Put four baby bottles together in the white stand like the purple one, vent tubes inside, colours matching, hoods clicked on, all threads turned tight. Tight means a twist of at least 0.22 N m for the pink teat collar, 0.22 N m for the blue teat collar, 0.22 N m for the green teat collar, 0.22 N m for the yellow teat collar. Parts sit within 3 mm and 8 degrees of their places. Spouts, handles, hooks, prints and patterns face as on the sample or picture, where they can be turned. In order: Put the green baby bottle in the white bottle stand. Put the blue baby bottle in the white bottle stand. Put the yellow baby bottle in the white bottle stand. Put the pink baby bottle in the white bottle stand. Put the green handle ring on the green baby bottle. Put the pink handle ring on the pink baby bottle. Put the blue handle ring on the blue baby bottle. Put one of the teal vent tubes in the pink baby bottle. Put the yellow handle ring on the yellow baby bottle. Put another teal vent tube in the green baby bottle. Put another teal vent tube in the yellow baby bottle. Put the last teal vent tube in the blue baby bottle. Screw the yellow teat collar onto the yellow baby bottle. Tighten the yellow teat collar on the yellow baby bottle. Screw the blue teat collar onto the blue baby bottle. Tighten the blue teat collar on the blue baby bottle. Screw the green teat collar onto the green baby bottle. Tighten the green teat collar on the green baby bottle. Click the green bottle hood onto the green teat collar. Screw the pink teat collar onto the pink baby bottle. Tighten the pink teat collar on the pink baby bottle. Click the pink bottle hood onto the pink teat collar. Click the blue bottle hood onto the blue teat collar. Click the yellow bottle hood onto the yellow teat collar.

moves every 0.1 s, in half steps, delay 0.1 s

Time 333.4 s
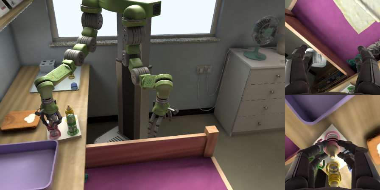C532 R378710507499600499412500547022t520482645i518520646m482521645r482479646e399641581 L529690486500600500442499418126t518574647i518426647m482426647r482574647e501654553

R501534508500612498500
R501534508500612498500
R501534510500612498500
R499534510500614498500
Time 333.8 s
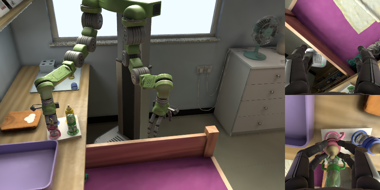C532 R378710507499600500464500593022t520482645i518520646m482521645r482479646e399643581 L529690486500600500442499418126t518574647i518426647m482426647r482574647e501654553

R499534508500614498500
R499532508500614500500
R499532510500614500500
R499532510500614500500
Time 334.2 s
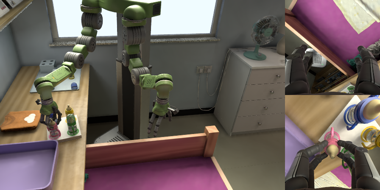C532 R378710507500600500553500585022t520482645i518520646m482520645r482479646e398645581 L529690486500600500442499418126t518574647i518426647m482426647r482574647e501654553

R499532510500612500500
R499532510500612500500
R499532510500614500500
R499532510502614500500
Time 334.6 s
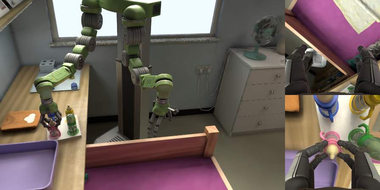C532 R378710507501600499598500519022t520482645i518520646m482520645r482479646e398647581 L529690486500600500442500418126t518574647i518426647m482426647r482574647e501654553

R499532510502614500500
R499532510502614500500
R501532510502612500500
R501532510504612500500
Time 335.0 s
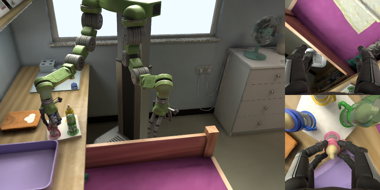C532 R378710507500600498580499441022t520482644i518520646m482520645r482479646e398649581 L529690486500600500442499418126t518574647i518426647m482426647r482574647e501654553

R501532510504614500500
R501532512502614500500
R501532512502614498500
R501532510502614498500
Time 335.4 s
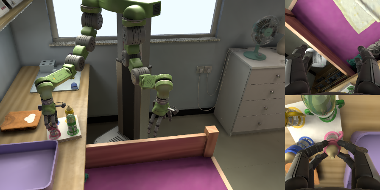C532 R378711507499600498511498401022t520482644i518520646m482520646r482479646e399650582 L529690486500600500442500418126t518574647i518426647m482426647r482574647e501654553

R501532510502610498500
R501532512502590498500
R501532512502566496500
R501532512504538496500
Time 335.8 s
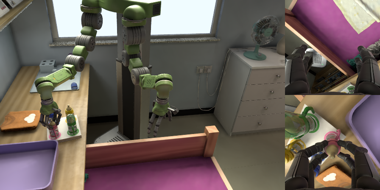C532 R378711506499600498449498414022t520482644i518520646m482521646r482479646e399651582 L529690486500600500442499418126t518574647i518426647m482426647r482574647e501654553

R503530510
R503518508502506498500
R501504508
R502502506
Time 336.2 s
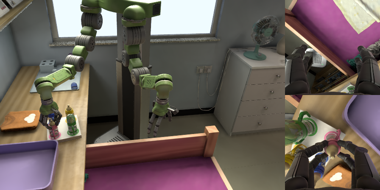C532 R378710506499600499436498423022t520482644i518520646m482521646r482479646e399650581 L529690486500600500442500418126t518574647i518426647m482426647r482574647e501654553

hold
hold
Rt499527486i500458474m500458475r500543474
R502504506t499518492i500469484m500469485r500532484
